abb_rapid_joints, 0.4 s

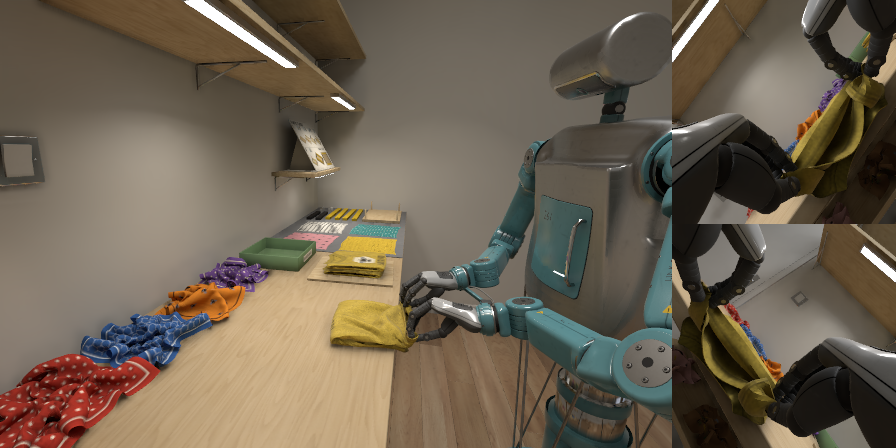R joints 11 29 -58 114 -57 -51 68, 439 -80 817, 67 1 -74, 71 30 64, 0, tips 15 41 123, 21 55 125, 4 57 125. L joints 36 35 -88 114 -51 -72 84, 439 78 817, 67 0 -75, -71 29 -64, 0, tips 16 -42 122, 21 -57 125, 4 -56 124. Torso joints 300. Base. Camera 549 762 1220, 10 -97 -22, -99 -11 1
T_ROB_R: MoveAbsJ [10.5,29.1,-58.1,114.1,-56.7,-51.3,68.3], vmax, fine, tool0;
T_ROB_R: g_MoveTo 0.1;
T_ROB_R: Set_thumb [15.2,41.2,122.8];
T_ROB_R: Set_index [21.0,55.5,125.2];
T_ROB_R: Set_middle [4.5,57.1,124.5];
T_ROB_L: MoveAbsJ [35.6,34.9,-88.3,113.9,-50.5,-72.0,84.1], vmax, fine, tool0;
T_ROB_L: g_MoveTo 0.0;
T_ROB_L: Set_thumb [16.3,-42.2,121.9];
T_ROB_L: Set_index [21.3,-57.1,124.9];
T_ROB_L: Set_middle [4.5,-55.5,123.9];
Set_torso [300.3];
Set_base [0.0,0.0,0.0];

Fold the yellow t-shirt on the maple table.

T_ROB_R: g_MoveTo 44.7;
T_ROB_R: Set_thumb [15.2,15.6,124.4];
T_ROB_R: Set_index [21.3,77.5,125.6];
T_ROB_R: Set_middle [4.4,75.9,125.4];
T_ROB_L: g_MoveTo 44.9;
T_ROB_L: Set_thumb [14.8,-15.0,124.2];
T_ROB_L: Set_index [20.9,-77.7,125.7];
T_ROB_L: Set_middle [4.5,-75.2,125.1];
Set_base [-0.1,0.0,0.0];
